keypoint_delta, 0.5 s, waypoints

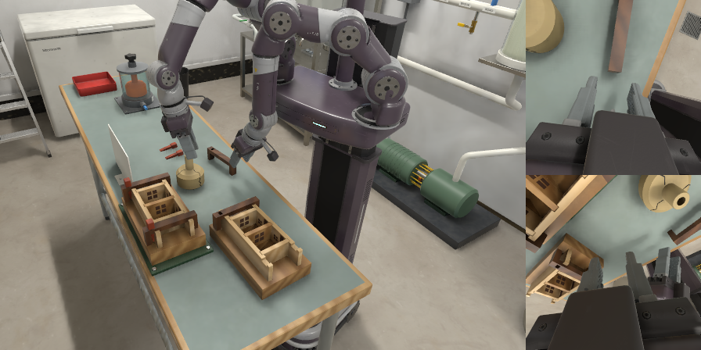R -178 582 926, 24 97 2, -6 -1 100, 34. L -52 705 1073, -31 88 35, 74 0 68, 44. Base. Camera 782, 2 58 81, 100 -3 0

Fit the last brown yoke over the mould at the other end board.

R500500500 L485545519498500499499500498 B500500500
